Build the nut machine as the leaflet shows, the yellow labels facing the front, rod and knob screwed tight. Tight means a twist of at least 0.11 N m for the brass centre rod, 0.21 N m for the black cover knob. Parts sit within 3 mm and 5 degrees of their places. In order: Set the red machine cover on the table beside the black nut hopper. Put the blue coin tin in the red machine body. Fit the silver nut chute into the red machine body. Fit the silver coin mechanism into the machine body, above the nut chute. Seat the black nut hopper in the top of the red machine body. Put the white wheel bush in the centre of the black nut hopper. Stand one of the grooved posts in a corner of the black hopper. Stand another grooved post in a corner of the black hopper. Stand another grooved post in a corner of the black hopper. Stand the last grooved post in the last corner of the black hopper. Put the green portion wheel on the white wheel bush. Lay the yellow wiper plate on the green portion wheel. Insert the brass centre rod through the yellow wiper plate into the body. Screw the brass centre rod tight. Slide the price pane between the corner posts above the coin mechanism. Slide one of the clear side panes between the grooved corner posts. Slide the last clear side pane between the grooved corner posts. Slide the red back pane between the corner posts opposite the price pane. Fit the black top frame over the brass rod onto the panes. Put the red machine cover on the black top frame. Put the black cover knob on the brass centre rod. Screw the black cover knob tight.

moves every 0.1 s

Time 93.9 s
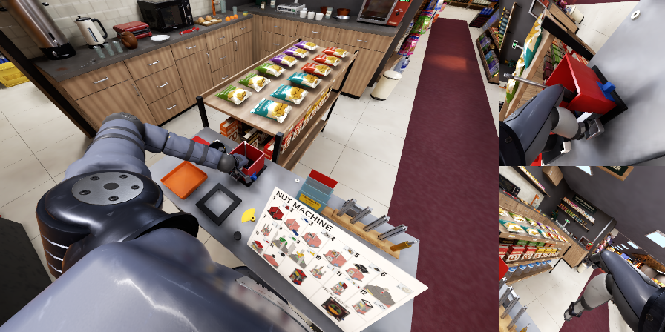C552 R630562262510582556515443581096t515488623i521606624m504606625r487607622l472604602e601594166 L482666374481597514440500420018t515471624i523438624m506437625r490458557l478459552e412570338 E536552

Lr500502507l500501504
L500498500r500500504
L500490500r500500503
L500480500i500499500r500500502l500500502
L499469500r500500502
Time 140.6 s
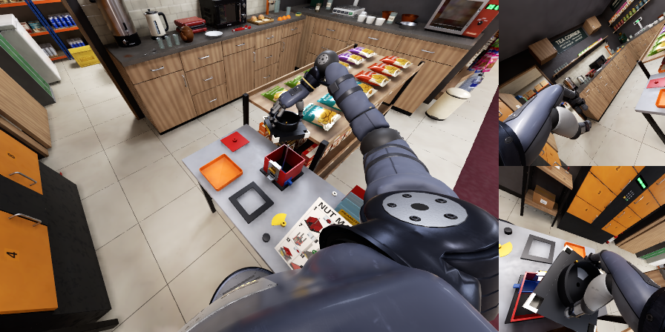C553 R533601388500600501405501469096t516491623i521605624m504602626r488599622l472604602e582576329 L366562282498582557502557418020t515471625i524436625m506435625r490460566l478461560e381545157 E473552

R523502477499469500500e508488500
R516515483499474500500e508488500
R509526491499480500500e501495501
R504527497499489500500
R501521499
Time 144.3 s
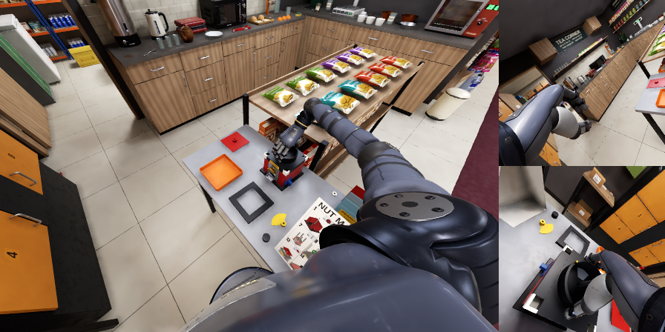C553 R539641381499600505423503437096t515489623i521604624m504603625r488599622l472604602e583584325 L366562282498582557502557418020t515471625i524436625m506435625r490460566l478461560e381545157 E473552

Rt500498500i500502500m500502500r500502500l500502498
R500499500500501500500t500498500i500502500m500503500r500503500l500504497
Rt500499500i500501500m500504499r500504500l500505497
R500500500500500500500t500498499i500503498m500504498r500507499l500505497
Rt500499499i500501499m500502499l500501499
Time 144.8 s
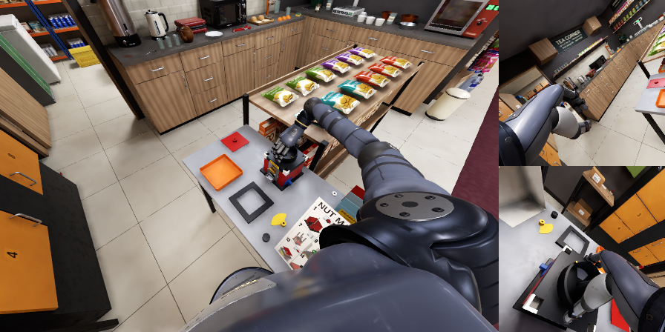C552 R539640382499600505422503437096t515484622i521610623m504607624r488605622l472610599e583584325 L366562282498582557502557418020t515471625i524436625m506435625r490460566l478461560e381545157 E473552

Rt500500499i500500499m500501500r500504499l500497502
R501500500t500501500i500501498
Rt500501501i500502498
Rt500501501i500502497
Ri500504496
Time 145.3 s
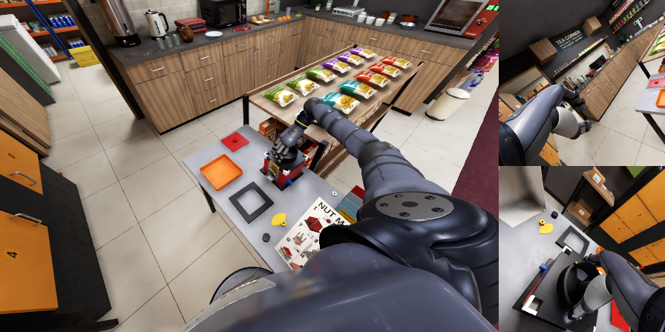C552 R539640381499600505422503437096t515484622i521609623m504608624r487609621l472607600e583584325 L366562282498582557502557418020t515471625i524436625m506435625r490460566l478461560e381545157 E473552

Ri500502498
Ri500500501
hold
Ri500497502
R500494500
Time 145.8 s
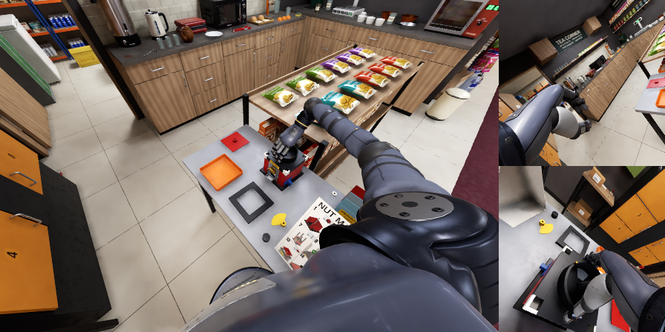C552 R539640381499600505422503437096t515485622i521609623m504608624r487609621l472607601e583584325 L366562282498582557502557418020t515471625i524436625m506435625r490460566l478461560e381545157 E473552

R500485500
R500476500
R500470500
R500466499e507486503
R500462500
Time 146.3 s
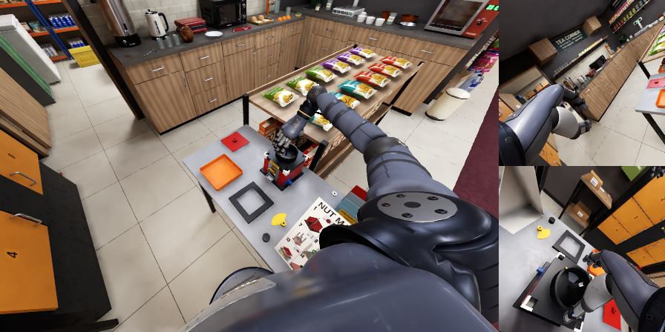C552 R539627382499600506422503437096t515485622i521608623m504608624r487609621l472607601e586579326 L366562282498582557502557418020t515471625i524436625m506435625r490460566l478461560e381545157 E473552

R505458496
R512453491
R520451485
R524451482
R526452480
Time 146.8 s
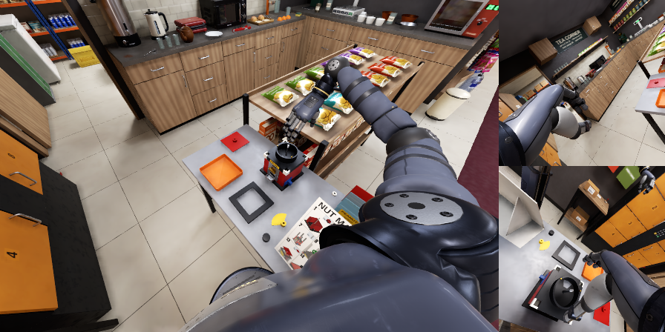C552 R547601376499600506422503437096t515485622i521608623m504608624r487609621l472607601e595569323 L366562282498582557502557418020t515471625i524436625m506435625r490460566l478461560e381545157 E473552

R527453480
R525456481e520477486
R522461484e516476489
R517469487e513480489
R513478491
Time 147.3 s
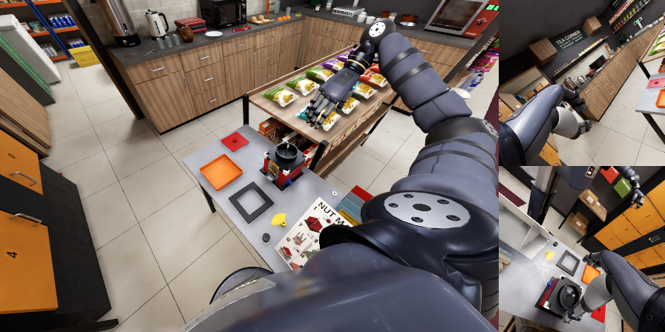C552 R560579366499600506422503437096t515485622i521608623m504608624r487609621l472607601e605557316 L366562282498582557502557418020t515471625i524436625m506435625r490460566l478461560e381545157 E473552

R508481495499502500500
R503478498498506502500
R500475504496511504500
R498472512495518507500e495497506
R495477521494523510500e494498507
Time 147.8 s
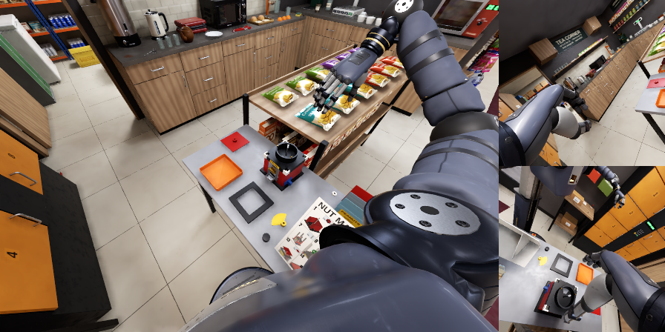C552 R561566367494600501413495451096t515485622i521608623m504608624r487609621l472607601e605555317 L366562282498582557502557418020t515471625i524436625m506435625r490460566l478461560e381545157 E473552

R493486530494527512500e495501505
R489494533495528513500e499501501
R485499531497528513500
R481501520499529513500
R475501503501528513500
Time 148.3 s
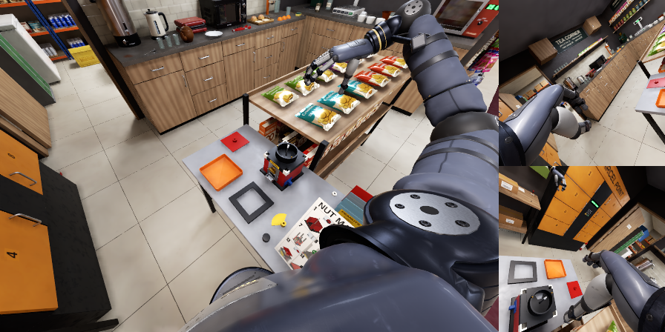C553 R553562382470595502405470502096t515485622i521608623m504608624r487609621l472607601e607554314 L366562282498582557502557418020t515471625i524436625m506435625r490460566l478461560e381545156 E473552

R472499487503527513500
R472499477503526512500e531445439
R474502473503525512500e520459446 L499500498
R475503473504524511500e514475452
R476504474504521509500e509483461
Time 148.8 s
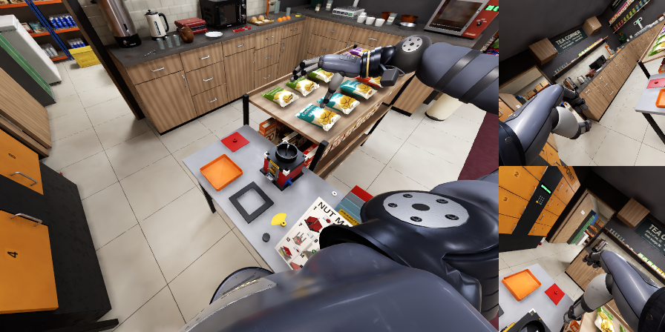C552 R538562373457587525425450543096t515485622i521608623m504608624r487609621l472607601e621534286 L366563282498582557502557418020t515471625i524436625m506435625r490460566l478461560e381545157 E473552

R481502477504514507500
R486500482503508504500
R492500491
R497501497500501501500
hold
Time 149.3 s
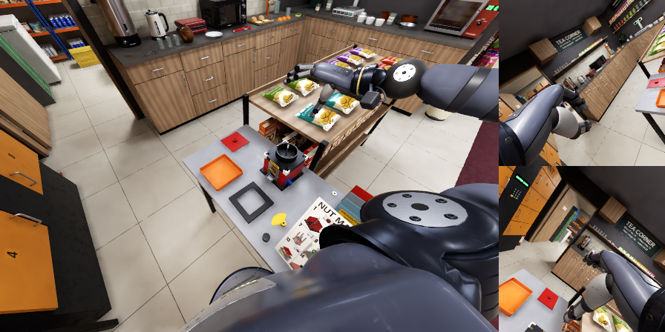C552 R532562365455582535436443551096t515485622i521608623m504608624r487609621l472607601e622528278 L366562282498582557502557418020t515471625i524436625m506435625r490460566l478461560e381545157 E473552

R500500501
hold
hold
hold
R500500500
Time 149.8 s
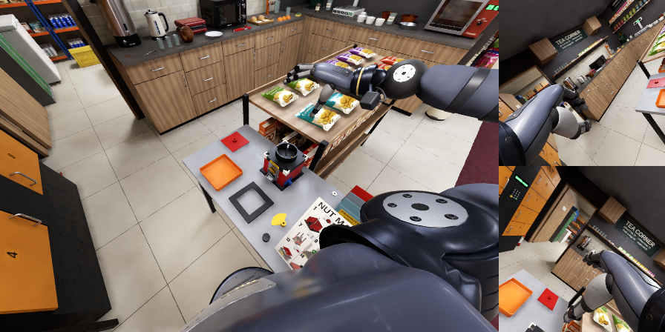C552 R532562365455582535436443551096t515485622i521608623m504608624r487609621l472607601e622528278 L366562282498582557502557418020t515471625i524436625m506435625r490460566l478461560e381545157 E473552

Lt500502500i500497501m500501499
Lt499511502i499486503m499510492
Lt499526502i496473502m499521474
Lt500533499i493466498m500520459
L500500500t501529496i494474495m501509462
